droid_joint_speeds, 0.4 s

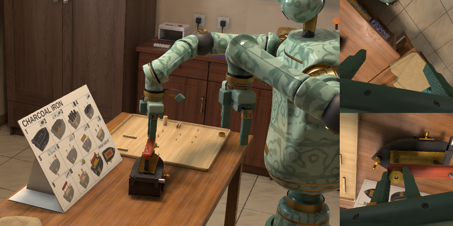R joints 99 9 -103 73 123 -93 81, 532 -18 944, 1 0 -100, -19 98 0, 25. L joints -18 96 50 131 -117 131 -163, 315 363 1117, -1 -1 -100, -30 96 -1, 110. Torso joints 325. Base. Camera 499 1714 1635, -1 -94 -33, -100 -1 6

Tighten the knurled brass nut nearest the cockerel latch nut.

[0.07, -0.02, -0.11, 0.00, 0.06, 0.10, 0.68, 0.66, 0.00, 0.00, 0.00, 0.00, 0.00, 0.00, 0.00, 0.00, 0.001, 0.000, 0.000, 0.000]
